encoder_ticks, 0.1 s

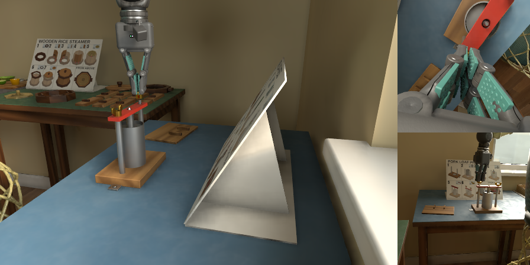R joints 105 20 68 119 -85 -69 0, 556 85 200, 1 1 -100, -100 -9 -1, 3. Torso joints 697. Base. Camera 739 -646 329, -5 95 -32, 100 5 0
3241,2275,2826,3397,1076,1266,2046,3,697,0,0,2048

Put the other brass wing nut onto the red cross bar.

3240,2273,2826,3393,1081,1264,2037,0,697,0,0,2048
